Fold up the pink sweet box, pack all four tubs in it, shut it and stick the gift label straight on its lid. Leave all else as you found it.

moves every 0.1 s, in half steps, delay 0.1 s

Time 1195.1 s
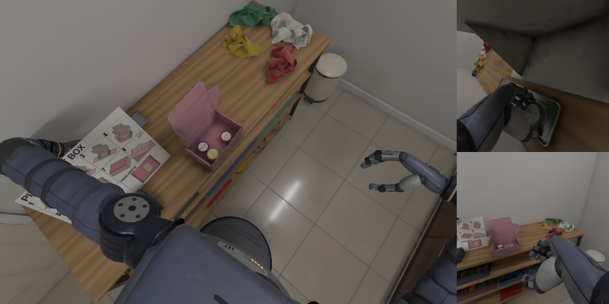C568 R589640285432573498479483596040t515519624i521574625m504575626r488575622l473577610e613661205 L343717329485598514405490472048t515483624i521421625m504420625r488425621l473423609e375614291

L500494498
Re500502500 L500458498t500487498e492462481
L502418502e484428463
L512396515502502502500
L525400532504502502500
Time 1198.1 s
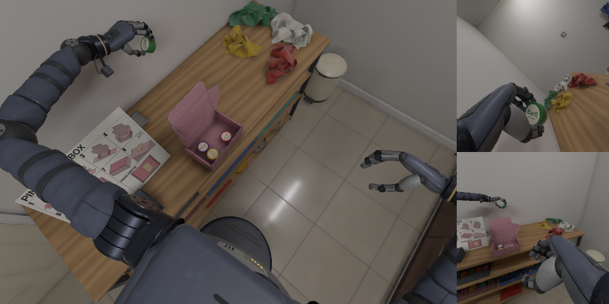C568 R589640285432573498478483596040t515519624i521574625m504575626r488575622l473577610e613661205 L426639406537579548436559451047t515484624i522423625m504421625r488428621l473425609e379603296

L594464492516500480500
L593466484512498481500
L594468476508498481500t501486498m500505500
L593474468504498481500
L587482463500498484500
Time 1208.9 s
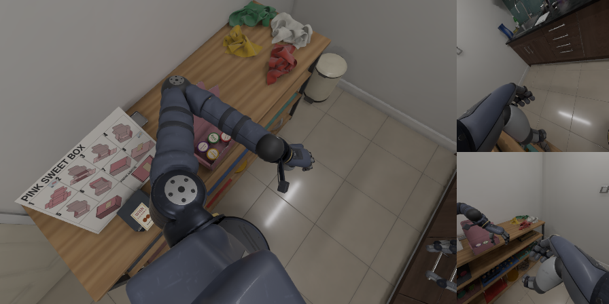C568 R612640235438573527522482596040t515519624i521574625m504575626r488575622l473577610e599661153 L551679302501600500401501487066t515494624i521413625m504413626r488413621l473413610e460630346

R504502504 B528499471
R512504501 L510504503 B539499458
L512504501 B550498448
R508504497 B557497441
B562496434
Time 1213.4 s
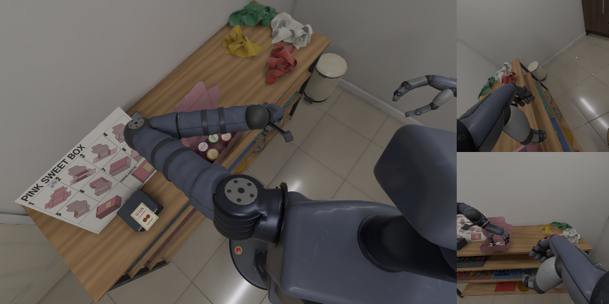C568 R622640340437573474446483583040t515519624i521574625m504575626r488575622l473577610e673661274 L532679343500600500440500420066t515494624i521413625m504413626r488413621l473413610e436629308

B501499583
B501499581
B501499578
B501498576
B501498573
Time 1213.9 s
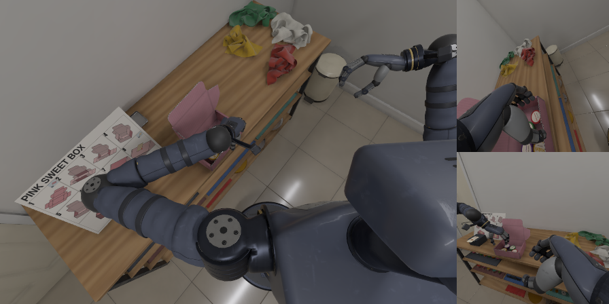C568 R587640356448573457424483563040t515519624i521574625m504575626r488575622l473577610e656661307 L500679330500600500467500406066t515494624i521413625m504413626r488413621l473413610e420629269

B502498570
B502498566
R502500500 B501498563
B501498559
B502498554
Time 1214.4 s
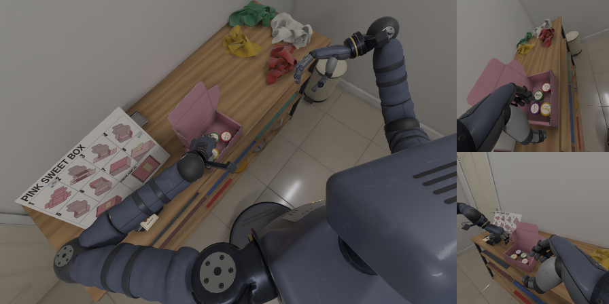C568 R555640360460573445410483541040t515519624i521574625m504575626r488575622l473577610e634661330 L477679313500600500492500400066t515494624i521413625m504413626r488413621l473413610e416629233

B502498550
R502500502 B501498546
L500500502 B502498541
B502498535
B502498532
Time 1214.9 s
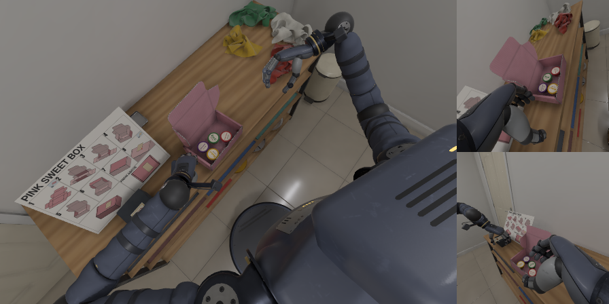C568 R533640357471573439405483524040t515519624i521574625m504575626r488575622l473577610e615661343 L465679298500600501510501400066t515494624i521413625m504413626r488413621l473413610e418629208

B501498527
R502500500 B501498521
L502500500 B501498515
L502498502 B501498510
R502500502 B501498506
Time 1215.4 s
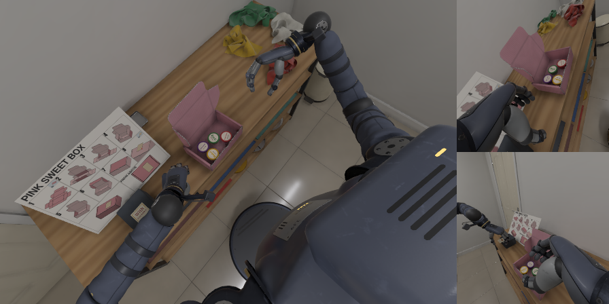C568 R522640355477573436403483515040t515519624i521574625m504575626r488575622l473577610e605661348 L459679289500600501519501402066t515494624i521413625m504413626r488413621l473413610e421629196

L500500502
hold
hold
R485528526492514503500t500501500i500498500m500498500r500498500 L516504537500504500500t500498500i500501500m500502500r500502500 B500500500
R471556553484528506500t500504500i500495500m500494500r500495500l500497500 L532508575500508500500t500495500i500505500m500505500r500505500l499501499
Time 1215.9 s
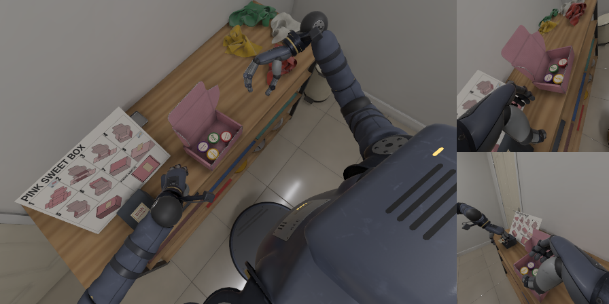C568 R521640355477573436403483514040t515519624i521574625m504575626r488575622l473577610e604661349 L459679289500600500520500402066t515494624i521413625m504413626r488413621l473413610e421630195

R465572570479532506500i500495500r500495500 L540510596500510500500l499501499
R465572572479534506500t500504500i500495500m500494500r500495500 L538510599500510500500t500495500i500505500m500505500r500505500l499501499
R465572566480534504500t500504500i500495500m500494500r500495500l500497500 L538510595500510500500i500501500m500501499l499501499e513518605
R464568562482534504500t500504500i500495500m500494500r500495500l500497500 L539508588500510500500t500492500i500503500m500502499l499500498
R464566560482534506500t500504500i500494500m500494500r500495500l499497500 L539510586500510500500t500499500i500501500
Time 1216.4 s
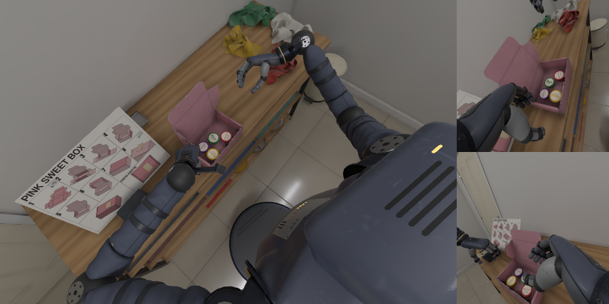C568 R511656371456560433412483544029t515524624i521568626m504567626r488569622l473574610e602669342 L468682312500600500512500401055t515488624i521419625m504418626r488419622l473418611e422637222

R462570562481534506500t500504500i500494500m500494500r500495500l499496500 L537516589502510500500t500494500i500504500m500503500
R463570566481534506500t500504500i500494500m500494500r500495500l500495500 L529532586502508502500t500502500i501500500m500501500
R463570566481534506500t500504500i500494500m500495500r500495500l500494500 L520550578502506502500t500502500i500499500
R462568562482534506500t500504500r500495500l500494500 L508570559i500499500
R462566560482534506500t500504500r500496500l500494500 L498578542e525528526
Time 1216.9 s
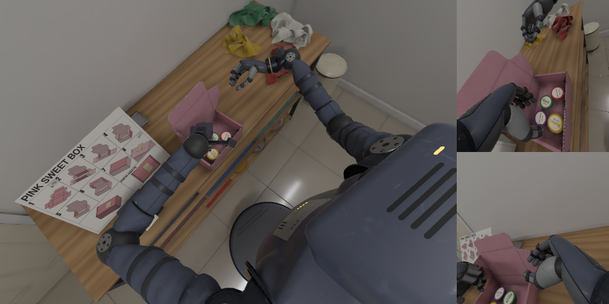C568 R501674389434545440430490570014t515530624i521559626m504558626r488561622l473567610e594675337 L477689335500600499504499400050t515485624i521420626m504420625r488419622l472417609e430642244

R462566560480536504500t500504500l500494500 L496554521e513518511
R464562558482534504500t500505500 L497520506502500500500
R478538536490522503500t500502499i500498499m500499499
R491512513t500507498i500495499m500498499 L500498498500500500500
R498498502500502500500t499502500i501500500m500500499 L500498498
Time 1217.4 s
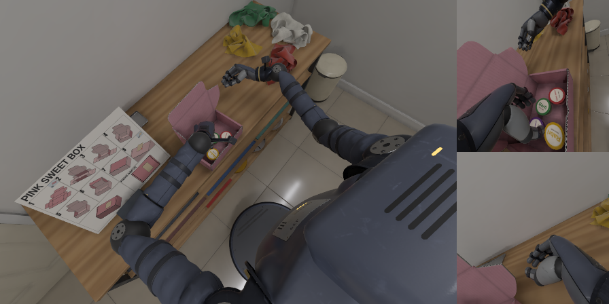C568 R491690403418534454451500587006t516536624i521556625m504556626r488557622l472559610e583677335 L476700341500600500503500400052t515486624i521420626m504420625r488419622l472417609e434646248

R500498500i500501500m500501500
hold
hold
hold
R500498500
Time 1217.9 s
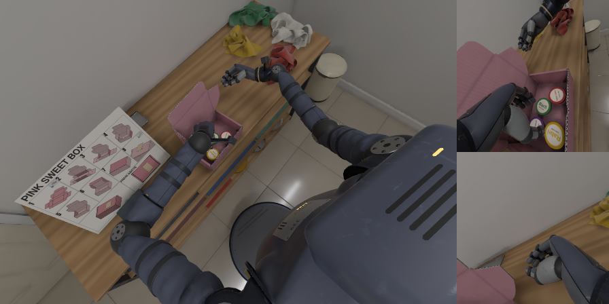C568 R491690404417534455452500588004t515538624i521556625m504556625r488557622l472559610e583677335 L476699341500600500503500400052t515486624i521420626m504420625r488419622l472417609e434646248

R500496500
hold
hold
hold
R459502508 L502534500
R421506512500498500500 L502566500
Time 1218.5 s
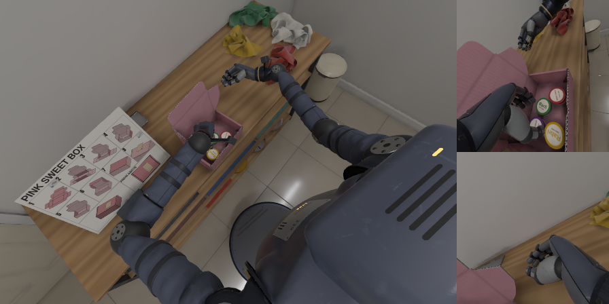C568 R491690404417534455452500588004t515538624i521556625m504556625r488557622l472559610e583677335 L476699341500600500503500400052t515486624i521420626m504420625r488419622l472417609e434646248

R408506489 L500566500
R422504464 L496546500
R455500468 L500534498
R486498485 L504530498
L502520500
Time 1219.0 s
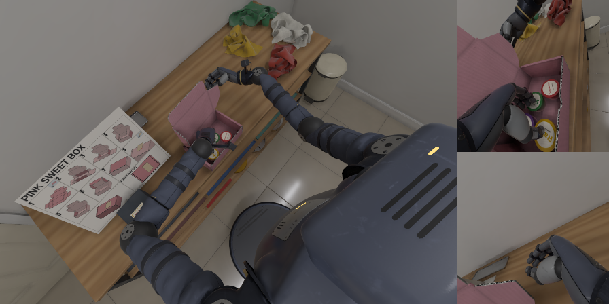C568 R472691400418534454451500587004t515538624i521556625m504556625r488557622l472559610e570674336 L476713341500600500503500400051t515486624i521420625m504420625r488419622l472417609e437653247

Li500499500
hold
R498502504
Lt502498500i501498500
Li501497500
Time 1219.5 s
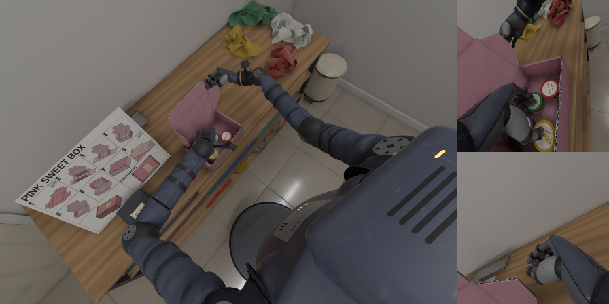C568 R472691400418534454451500587004t515538624i521556625m504556625r488557622l472559610e570675336 L476713341500600500503500400053t514488624i521421625m504420625r488419622l472417609e437653247

R498502504 Lm500500501
R499504506 Lt503498501
Li500497501
Lt503497501
Lm501499501
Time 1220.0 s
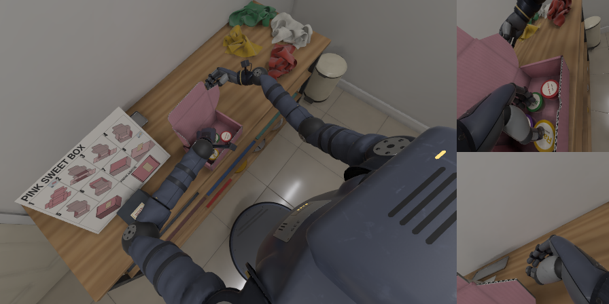C568 R473691400418534455452500587004t515538624i521556625m504556625r488557622l472559610e570674336 L476713341500600500503500400054t514488624i521419625m504420625r488419622l472417609e437653247

Li500499500
R513500493500502500500 L500522496t503497500
R540496478500506500500 L500524496m500499500
R556494462500508500500 L502526496t503496500i499500500
R557492452500508500500
R546494443498508500500 Li500501500
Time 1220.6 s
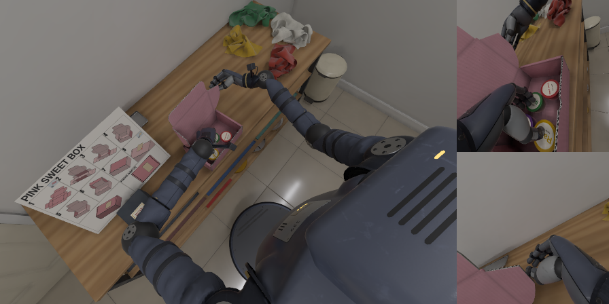C568 R480690395416535458455499589003t514538624i521556625m504556625r488557622l472559610e579680331 L476713341500600501503501400054t514488624i521418625m504420625r488419622l472417609e437653247

R536498438498508500500 Lt504495500i500501500
R523500431498506502500t502497501 Lm500498501
R509498429500508502500t502496501
R491496431500508500500 Lt505494500i500501500
R469496433498508500500t502494501 Li500502500
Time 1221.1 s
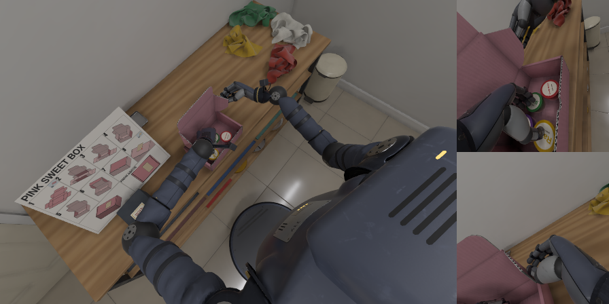C568 R489688378413534465462499593000t514541623i521556625m504556625r488557622l472559610e593689316 L477713341500600501503501400054t514488624i521419625m504420625r488419622l472417609e437653247

R450496443498508500500t502492502e471516455
R434496461500508500500t501493502e464506482
R424496482t499499500e463496514 Lt505494500
R420496500t499502500i500501501e460488538 Lt505494500
R437498510e466486538 Li501502500
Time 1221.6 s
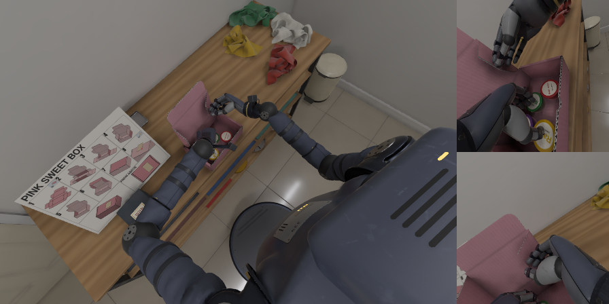C568 R476686365411534471469499595007t516534625i521555625m504556625r488557622l472559610e587691308 L477713341500600501503501400053t514487624i521419625m504419625r488419622l472417609e437653247

R469500509t500502500e482492520 Lt506494501m499498501
R490502505m500502501e496498504
Li500502501
Rm500503502 Lt506494500
Lt506494500
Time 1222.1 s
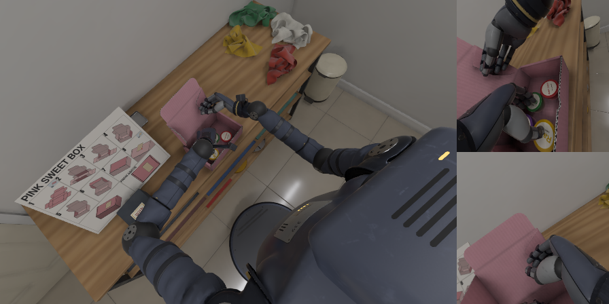C568 R469685366411534471469500595004t515537625i521556626m504554624r488557622l472559610e583690313 L477713341500600500503500400052t514487625i521421626m504419626r488419622l472417609e437653247

Rm500504502 Li499500500
R510504503t500493500i500508500m500513502r500508500l500507500
R532504503t500484500i500516500m500525501r500516500l499515500 Li500499499m500499500
R551504503t500477500i500523500m500531500r500521500l499517501 Li500499499
R559504504t500481500i500518500m501525498r500516500l499516500 Lt504496499
R564498518500500498500m501521496r500511500l501512499
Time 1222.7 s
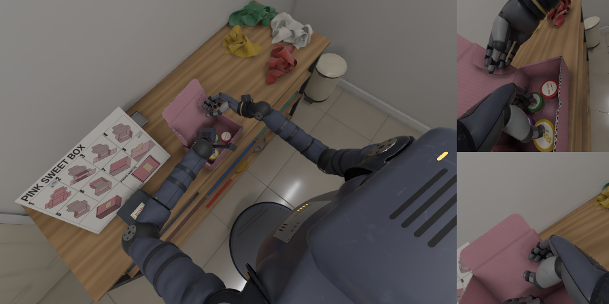C568 R475685366411534471469499595034t515524625i521571626m504574626r488571622l472572610e589690312 L477713341500600500503500400051t516485625i521420625m504419625r488419622l472417609e437653247

R571486543502496496500i500505499m500507498 L500526496500498500500
R564472554507490491500m499496501 L500514496t504496500m500500501
R547462547513482485500i500501500m499490503 L500496498i500500501
R528458535516476478500 L500480500504492500500t502499501i500500501
R515456525518474478500m500495501 L498466502514480501500t498502500m501501500
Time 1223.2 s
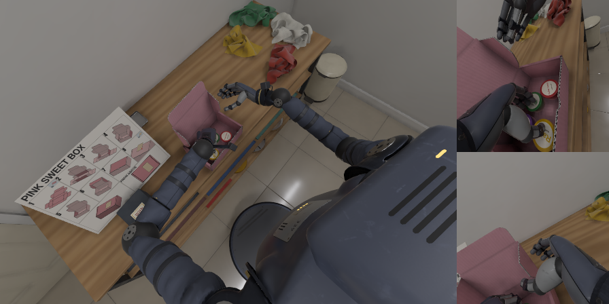C568 R491680374415541467462497593057t515512625i521582625m504586625r488582622l473584609e605683323 L477713341500600500503500400049t519482624i521420625m504418625r488419622l472417609e437653247

R508456515520474478500m500498500 L500464500521472504500t496504501e503514488
R505458512520476476500 L500470502521468506500t496504500
R502458516520478476500 L501476506521468506500m500501500
R498460518520478478500 L501482510521470508500
R489462515520478478500 L499484510521470510500
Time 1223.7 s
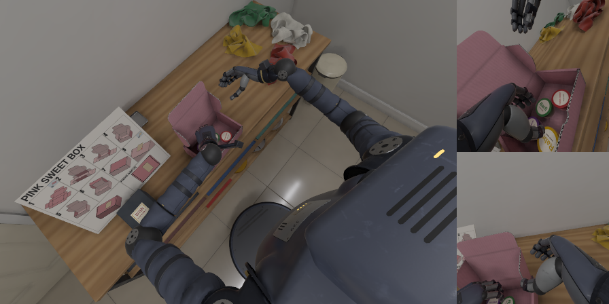C568 R494670379435564459441492581054t515512625i521582626m504581626r488582622l473584609e605669341 L476705342495599516527516405052t516486625i521420626m505419625r488419622l472417609e439658244

R483462512522478476500 L497484508521468510500
R475464511524480477500 L497484508521468510500
R467466509526484477500 L499486508521470510500e532522517
R459470510528486477500 L497488510519470510500e532518523
R451470509528488477500 L495490513520470514500e537518526
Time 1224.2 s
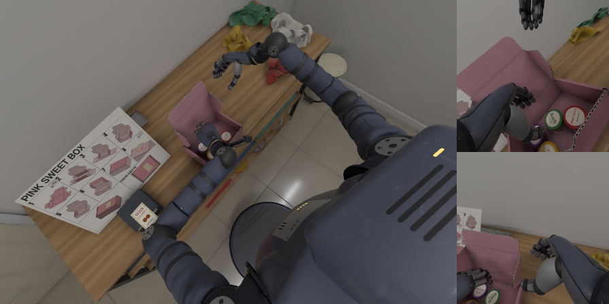C568 R490661383458584465426491566054t515512625i521582626m504581626r488582622l473584609e594657353 L475700345480593531550537421052t515487624i521420626m504420626r488419622l472417609e447665247

R444472508528488479500 L496490517518470518500
R443472508530488479500 L494492517518472518500
R442474506530490479500 L494494517518472518500
R440472504530490479500 L494492517518472518500
R431476493528490481500 L495494513514478515500
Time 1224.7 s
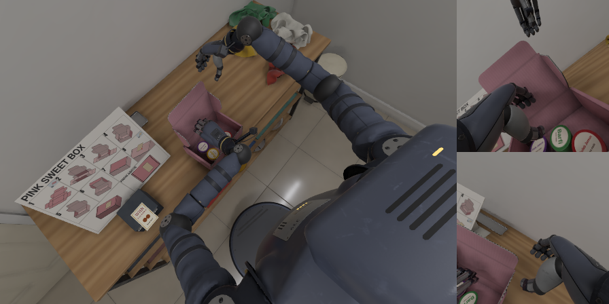C568 R476654386480597485417491555054t515512625i521582626m504581626r488582622l473584609e575645359 L473697350457582538561557445052t515487624i521420626m504420626r488419622l472417609e457669254

R417478478526490483500 L496498504507488507500
R411486459519492486500 L498500500
R410492441509496493500
R415498432
R418500430
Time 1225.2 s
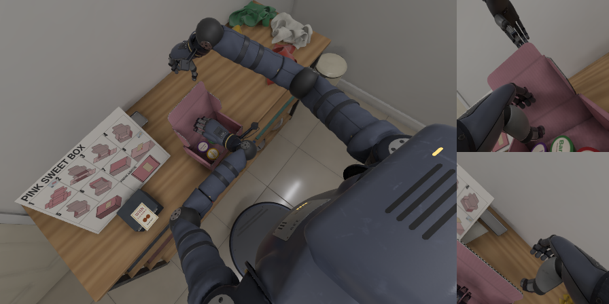C568 R456650379494600502412494547054t515512625i521582626m504581626r488582622l473584609e552635355 L472696351448577538562564455052t515487624i521420626m504420626r488419622l472417609e462670258

R438500446
R469500473
hold
hold
R502500500
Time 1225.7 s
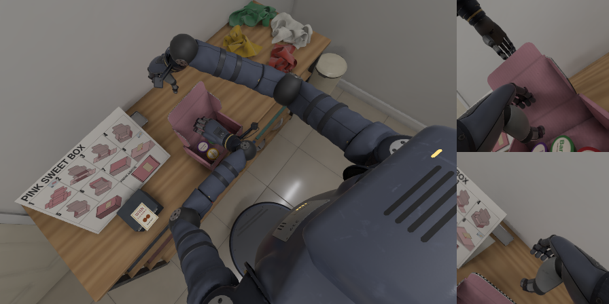C568 R443649368494600503412494547054t515512625i521582626m504581626r488582622l473584609e541633349 L472696351448577538562564455052t515487624i521420626m504420626r488419622l472417609e462670258

hold
hold
R498500496 L498500498
R498500496
hold
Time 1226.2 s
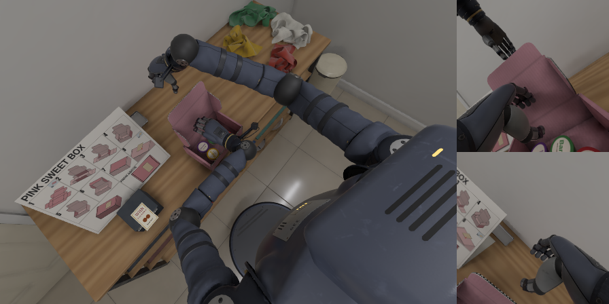C568 R443650368494600503412493547054t515512625i521582626m504581626r488582622l473584609e541633349 L472696351448577538562564455052t515487624i521420626m504420626r488419622l472417609e462670258

hold
R502502498 L500502500502500502500m500499500r500499500l500499500
R506518495 L500506498507500511500t500509500i500491500m500491500r500491500l501494500
R510538495e519522504 L500510498514500521500t500517500i500483500m500482500r500484500l500487498
R511548493502502500500e521526504 L500512500519502526500t500524499i500479500m500476500r500480500l500483495
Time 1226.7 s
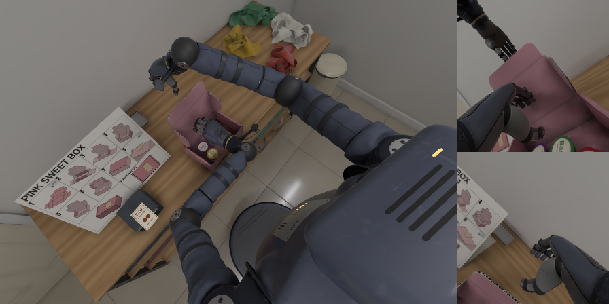C568 R443652367494600503412493547054t515512625i521582626m504581626r488582622l473584609e542635349 L471697351444573540559569457061t515491625i521415626m504415626r488415622l473413609e463671257

R511546493 L500512502519502526500i500485499l500487495
R508530495 L500516500516500520500i500491498r500491500l499491495
L500520498511500513500i500496499r500494500
L500524498507500507500e513504505
R502498498 L500524500505500506500l501500500
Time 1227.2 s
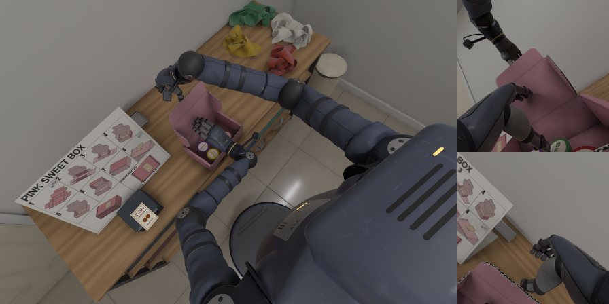C568 R445660366494600504412493548054t515512625i521582626m504581626r488582622l473584609e545640350 L471701352433555550544584468096t515512623i521395624m504394626r488394622l472396602e466673258

R517498488 L500516500l501501501
R532498479 Lt500503499
R538498474 L496508500498500500500t500506498l499499500
R536498474 Lt500508498
R536502474498500498500 Lt500510497m500499500
